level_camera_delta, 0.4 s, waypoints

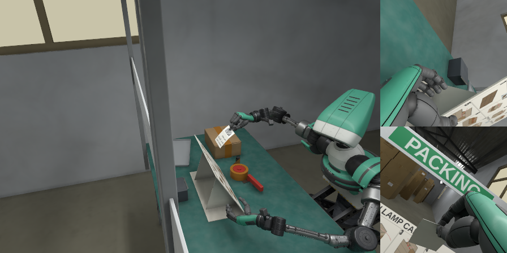R 191 676 1291, -74 61 -29, -57 -79 -22, 0, tips 15 43 123, 16 54 124, 7 45 63, -10 42 56, -22 41 51. L 165 891 962, -30 -9 95, 86 -46 22, 50, tips 15 -14 125, 21 -79 125, 4 -79 125, -13 -79 122, -28 -82 110. Base. Camera 1021, -2 45 89, 100 5 0

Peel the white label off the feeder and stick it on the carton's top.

R500500500t501507497i502491496r500500500l500500500 L504500482500500500501t500500500i500500500m500500500r500500500l500500500 B500500500
